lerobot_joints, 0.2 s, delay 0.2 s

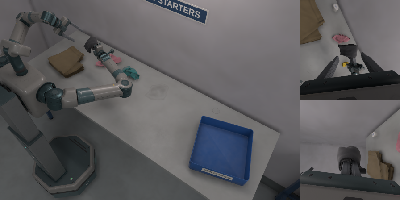R joints 78 35 -88 104 71 -2 102, 678 83 332, 36 93 -8, -8 -6 -100, 4. L joints 99 40 -63 126 79 -95 151, 583 121 453, 59 -25 -77, 71 -30 64, 90. Torso joints 756. Base. Camera -326 -1199 1565, 51 36 -78, 59 -81 2
{"right_j1.pos": 78.0, "right_j2.pos": 35.2, "right_j3.pos": -87.9, "right_j4.pos": 104.4, "right_j5.pos": 70.5, "right_j6.pos": -2.3, "right_j7.pos": 101.6, "right_grip.pos": 3, "left_j1.pos": 98.6, "left_j2.pos": 40.2, "left_j3.pos": -62.7, "left_j4.pos": 126.2, "left_j5.pos": 79.0, "left_j6.pos": -94.5, "left_j7.pos": 151.2, "left_grip.pos": 70, "t1.pos": 755.5, "forward.pos": 0.0, "left.pos": 0.0, "turn_left.pos": 0.0}

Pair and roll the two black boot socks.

{"right_j1.pos": 69.7, "right_j2.pos": 34.6, "right_j3.pos": -80.8, "right_j4.pos": 103.9, "right_j5.pos": 78.1, "right_j6.pos": 0.5, "right_j7.pos": 107.2, "right_grip.pos": 0, "left_j1.pos": 98.6, "left_j2.pos": 40.2, "left_j3.pos": -62.7, "left_j4.pos": 126.2, "left_j5.pos": 79.0, "left_j6.pos": -94.5, "left_j7.pos": 151.2, "left_grip.pos": 70, "t1.pos": 755.5, "forward.pos": 0.0, "left.pos": -0.1, "turn_left.pos": 0.0}
